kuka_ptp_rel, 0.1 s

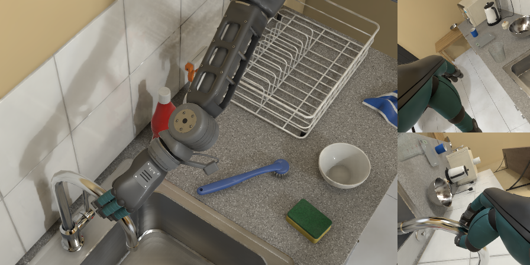R joints -64 141 30 67 -124 27 -132, 763 -494 331, 26 -53 -81, 96 15 21, 15, tips 15 30 124, 21 60 125, 4 60 125, -13 61 122. L joints 90 5 -53 71 43 -103 48, 636 -6 539, 0 0 -100, -100 0 0, 96, tips 15 12 123, 21 -106 124, 4 -106 125, -13 -107 122. Torso joints 559. Camera 1164 -63 1368, -50 -31 -81, -57 82 4

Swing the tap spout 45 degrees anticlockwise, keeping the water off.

R: PTP_REL {A1 1.60, A2 -1.98, A3 -0.75, A4 2.33, A5 -1.58, A6 -2.11, A7 -0.92}
R: GRIP(0.3)
R: SET_thumb({thumb_x 0.6, thumb_y 2.7, thumb_z -1.6})
R: SET_index({index_x 0.1, index_y -2.4, index_z -1.2})
L: PTP_REL {A1 0.03, A2 -0.03, A3 0.00, A4 -0.07, A5 -0.01, A6 0.04, A7 -0.03}
